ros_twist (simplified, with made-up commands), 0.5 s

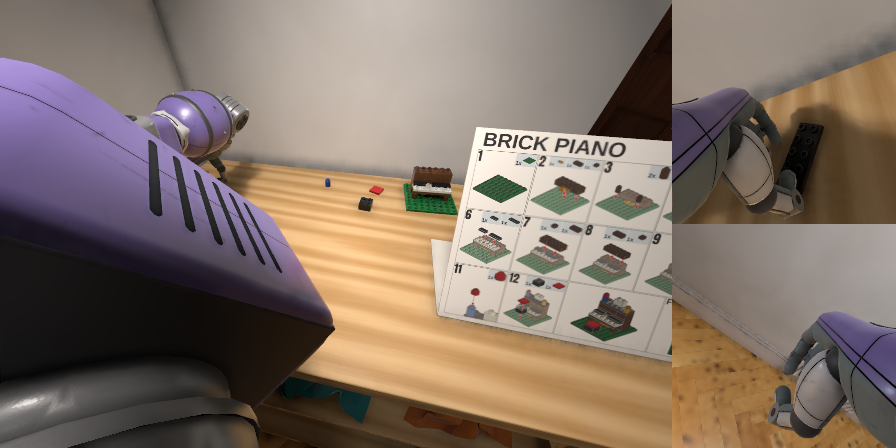R 454 -491 327, 0 0 -100, 76 -65 1, 7, tips 17 31 107, 18 63 108, 6 44 74, -10 40 66. L 170 780 19, 0 0 -100, 94 -34 0, 20, tips 17 -23 107, 17 -72 108, 6 -44 74, -10 -41 66. Base. Head 60 40. Camera 171 73 392, 38 66 -64, 87 -50 0

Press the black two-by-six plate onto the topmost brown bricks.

right_twist: {linear: {x: 0.000, y: 0.000, z: 0.000}, angular: {x: 0.00, y: 0.00, z: 0.00}}
right_gripper: {position: 0.006}
right_thumb: {thumb_x: 0.000, thumb_y: 0.000, thumb_z: 0.000}
right_index: {index_x: 0.000, index_y: 0.000, index_z: 0.000}
right_middle: {middle_x: 0.000, middle_y: 0.000, middle_z: 0.000}
right_ring: {ring_x: 0.000, ring_y: 0.000, ring_z: 0.000}
left_twist: {linear: {x: 0.001, y: 0.011, z: -0.028}, angular: {x: 0.00, y: 0.00, z: 0.00}}
left_gripper: {position: 0.020}
left_thumb: {thumb_x: 0.000, thumb_y: 0.000, thumb_z: 0.000}
left_index: {index_x: 0.000, index_y: 0.000, index_z: 0.000}
left_middle: {middle_x: 0.000, middle_y: 0.000, middle_z: 0.000}
left_ring: {ring_x: 0.000, ring_y: 0.000, ring_z: 0.000}
cmd_vel: {linear: {x: 0.000, y: 0.000}, angular: {z: 0.000}}
head: {pan: 0.00, tilt: 0.00}
